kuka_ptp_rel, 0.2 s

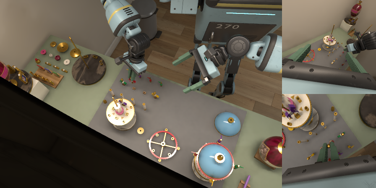R joints 45 105 -46 140 62 -67 93, 312 -459 139, 26 -23 -94, -66 -75 0, 10. L joints 118 3 -89 106 -127 45 -124, 398 -232 342, 34 -80 -50, -92 -38 -1, 110. Torso joints 468. Base. Camera 791 -258 1051, -39 -14 -91, -14 99 -9

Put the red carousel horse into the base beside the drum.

R: PTP_REL {A1 3.46, A2 8.04, A3 3.27, A4 -0.36, A5 12.53, A6 6.97, A7 -21.71}
R: GRIP(7.6)
L: PTP_REL {A1 0.00, A2 0.00, A3 -0.03, A4 -0.13, A5 0.10, A6 -0.10, A7 -0.12}
